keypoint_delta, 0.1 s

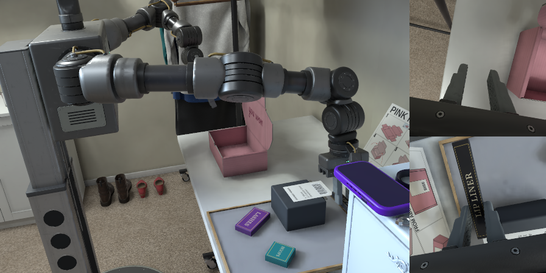R 307 563 808, 3 99 -15, -98 0 -21, 19. L -9 526 1486, 32 95 -2, 18 -9 -98, 30. Base. Camera 1491, -3 41 91, 100 8 0

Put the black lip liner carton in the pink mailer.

R474474521493502507512501501 L500499499500501500500501500 B500500500
